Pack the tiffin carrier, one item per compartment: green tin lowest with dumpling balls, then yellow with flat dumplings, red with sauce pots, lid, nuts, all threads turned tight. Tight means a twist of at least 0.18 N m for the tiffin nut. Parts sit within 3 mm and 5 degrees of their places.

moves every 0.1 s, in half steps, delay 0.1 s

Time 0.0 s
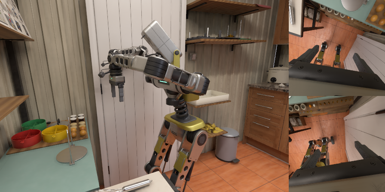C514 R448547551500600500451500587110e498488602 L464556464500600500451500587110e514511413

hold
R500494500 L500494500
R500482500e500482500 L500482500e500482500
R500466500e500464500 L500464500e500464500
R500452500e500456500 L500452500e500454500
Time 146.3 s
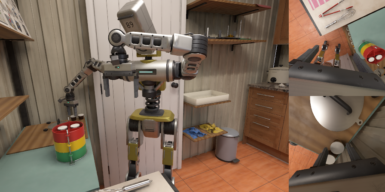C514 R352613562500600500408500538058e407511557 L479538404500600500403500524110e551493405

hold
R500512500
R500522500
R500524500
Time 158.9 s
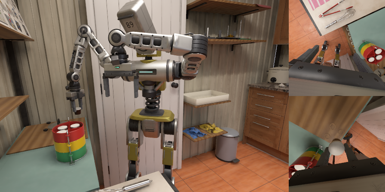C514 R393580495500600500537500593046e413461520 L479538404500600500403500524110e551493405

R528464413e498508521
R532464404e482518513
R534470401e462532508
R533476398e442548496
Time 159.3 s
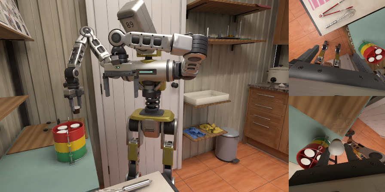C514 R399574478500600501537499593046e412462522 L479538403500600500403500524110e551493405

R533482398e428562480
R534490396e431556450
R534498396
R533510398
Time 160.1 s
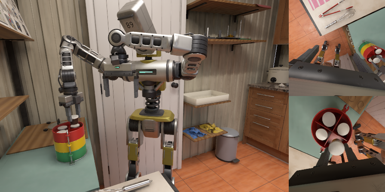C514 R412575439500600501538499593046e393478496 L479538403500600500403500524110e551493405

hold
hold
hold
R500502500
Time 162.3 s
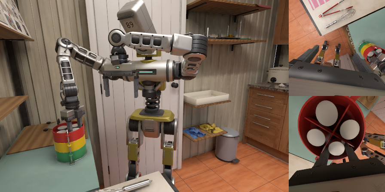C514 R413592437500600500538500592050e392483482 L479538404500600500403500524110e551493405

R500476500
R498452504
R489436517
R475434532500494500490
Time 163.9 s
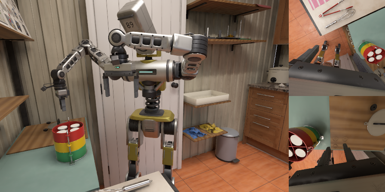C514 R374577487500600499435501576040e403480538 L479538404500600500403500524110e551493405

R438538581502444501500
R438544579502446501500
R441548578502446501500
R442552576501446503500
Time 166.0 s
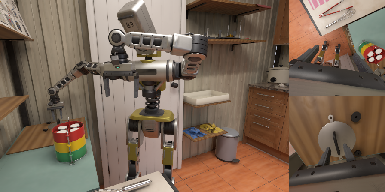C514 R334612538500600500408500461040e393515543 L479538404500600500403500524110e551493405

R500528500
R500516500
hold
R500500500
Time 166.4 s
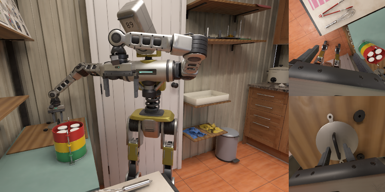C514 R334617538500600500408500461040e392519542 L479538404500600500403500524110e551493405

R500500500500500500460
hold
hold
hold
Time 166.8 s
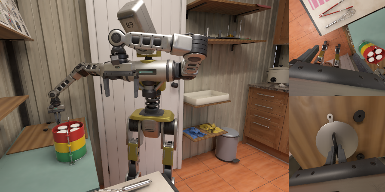C514 R334617538500600500408500461009e392519541 L479538404500600500403500524110e551493405

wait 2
R504476496
R512452488
R528436471
R542428452
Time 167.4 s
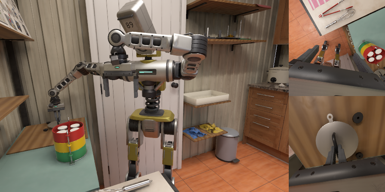C514 R335612536500600500408500461009e394515544 L479538404500600500403500524110e551493405

R550426440
R554430437
R554432437
R554432437
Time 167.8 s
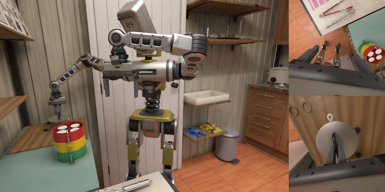C514 R346596525500600500408500461009e401501549 L479538404500600500403500524110e551493405

R554432435
R554432435
R556434436
R557438435
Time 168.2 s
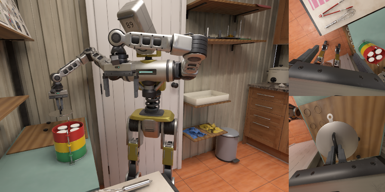C514 R358582511499600500408500461009e407491550 L479538404500600500403500524110e551493405

R559444431e513466491
R561450427
R564460425
R568470422
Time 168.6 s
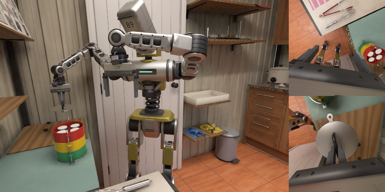C514 R370569497500600500408500461009e410483548 L479538404500600500403500524110e551493405

R569480420
R569488420
R570496418
R570500418
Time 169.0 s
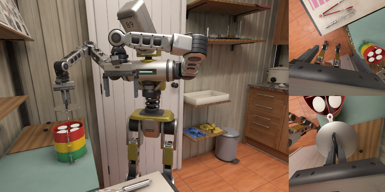C514 R386564480500600500408500461009e406482543 L479538404500600500403500524110e551493405

R570504418
R569508420
R565514423
R560520429e438572422
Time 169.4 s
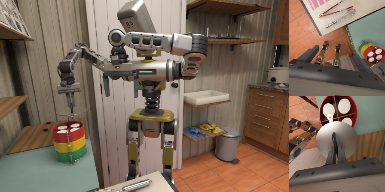C514 R403566460500600501408500461009e390491526 L479538404500600500403500524110e551493405

R541526449e455570437
R524530470498502499500e472560462
R512520486
hold
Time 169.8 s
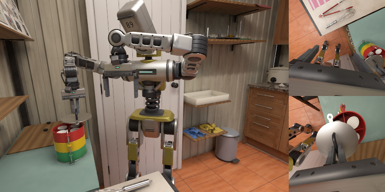C514 R410571451500600500408500461009e384502517 L479538403500600500403500524110e551493405

hold
hold
hold
hold
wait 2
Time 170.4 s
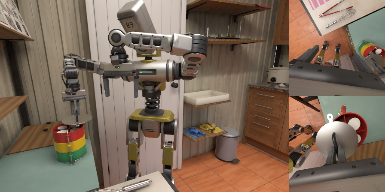C514 R411572451500600500408500461009e383503516 L479538404500600500403500524110e551493405

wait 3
R489500490
R480500481
R478500478
R476498477
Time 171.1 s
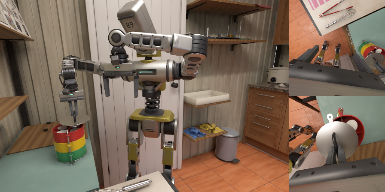C514 R408572448500600500408500461009e383506515 L479538404500600500403500524110e551493405

R476498477
R478500478
R480500481502498501500
R487500485
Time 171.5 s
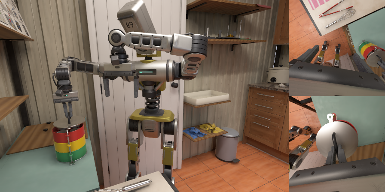C514 R403572443500600500408500461009e382508512 L479538404500600500403500524110e551493405

R493502492
R496504498
R500510500
R502516501
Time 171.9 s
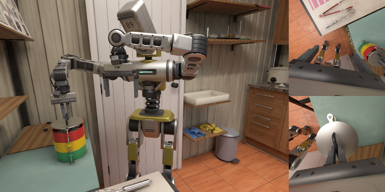C514 R402574442500600501408500461009e382504509 L479538404500600500403500524110e551493405

R502518501
R500516500
R500508500
R500502500
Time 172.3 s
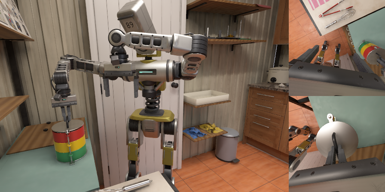C514 R402577442500600501408500461009e382505509 L479538404500600500403500524110e551493405

hold
hold
R500500500498502499500
R500502500
R500504500
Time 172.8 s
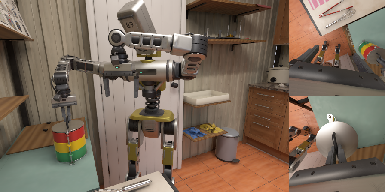C514 R402578442500600500408500461009e382506509 L479538404500600500403500524110e551493405

R500506500
hold
hold
hold
R500502500500500500521
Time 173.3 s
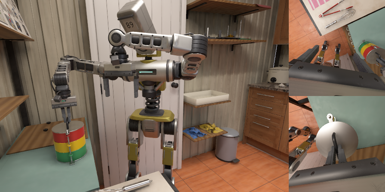C514 R402578442500600500408500461009e382506509 L479538404500600500403500524110e551493405

hold
hold
hold
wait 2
R502478501
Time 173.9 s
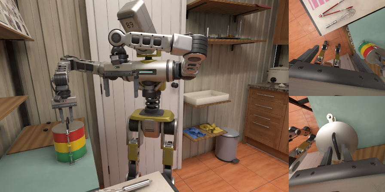C514 R402579442500600500408500461030e382506509 L479538404500600500403500524110e551493405

R502456501
R500440500
R500434500
R500442500
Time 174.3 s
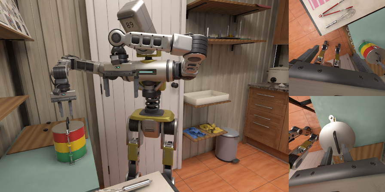C514 R402567442500600500408500461030e382504511 L479538404500600500403500524110e551493405

R500460500
R498480499
hold
hold
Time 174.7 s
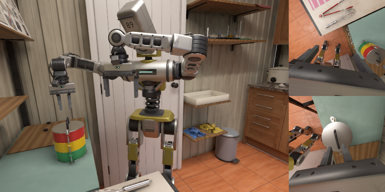C514 R402561442500600500408500461030e383502512 L479538404500600500403500524110e551493405

R500500500
hold
B500500506
B500500515
B500500526
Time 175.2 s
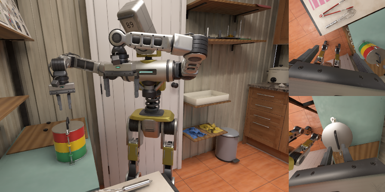C514 R402561441501600500408500460030e383502511 L480538403500600500403500523110e551493405

B500500537
R501500498 L503500499 B500500547
B500500555
B500500563
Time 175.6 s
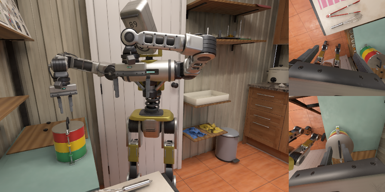C514 R410561428500600500414500450030e382502497 L492538400500600500401500511110e561493410

R503500499 B500500569
B500500574
B500500577
B500500578
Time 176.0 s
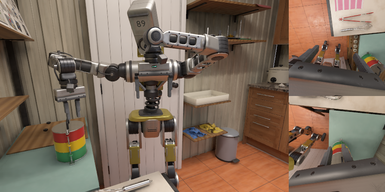C514 R431561405500600500428501430030e388501463 L517538398500600500401500487110e583493426

B500500578
B500500577
B500500575
B500500570
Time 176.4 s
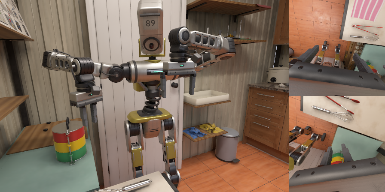C514 R452561391500600501444501417030e396501442 L538538402500600500406500467110e595493440

B500500564
B500500556
B500500548
R498500499 B500500539
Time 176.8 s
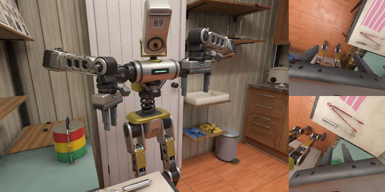C514 R475561381500600501462500407030e412501417 L557538409500600500414500449110e606493461

R497500501 B500500529
L498500499 B500500518
B499500507
R498500499 L498500499 B491500501
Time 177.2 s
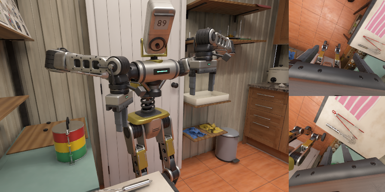C514 R482561379500600500468500405030e417502411 L562538412500600500418500443110e608493466

B476500499
B461500500
B451500500
B447500500
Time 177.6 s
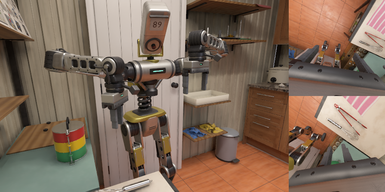C514 R473561391500600500468501405030e409502423 L553538424500600500417500444110e600493478

B451500500
B462500501
B477500501
B493500498
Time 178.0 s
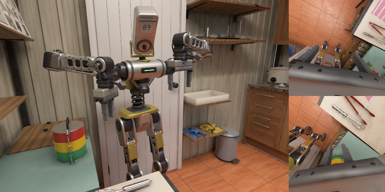C514 R464561405500600500468500405030e400502436 L544537438500600500417500444110e591493491

B501500489
B503500475
R497500501 B501500460
L495498502 B500500447
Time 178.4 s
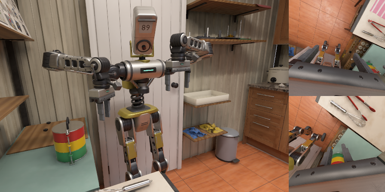C514 R458561407500600500463500407030e396502440 L540538435500600500415500448110e589493489

R497500501 B499500438
R497500501 L498500499 B499500432
B499500428
B500500428
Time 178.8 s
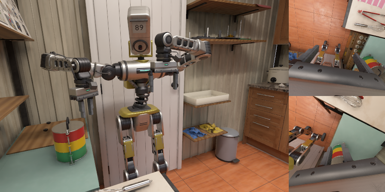C514 R432561418500600500444500417030e379503466 L518538428500600500405500468110e578493468

B500500431
B500500438
B500500447
B500500459
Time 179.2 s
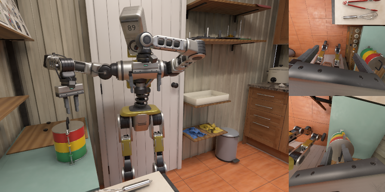C514 R415561430501600500430500428030e371503484 L501538425500600500401500484110e568493455

R501500498 B500500472
L503500499 B500500487
R504500497
R503500499
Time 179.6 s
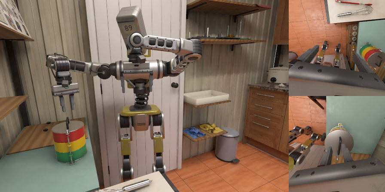C514 R408561436501600500425501433030e368503495 L494538425500600500400500491110e561493449

hold
hold
R489494508
R480488517e487548522
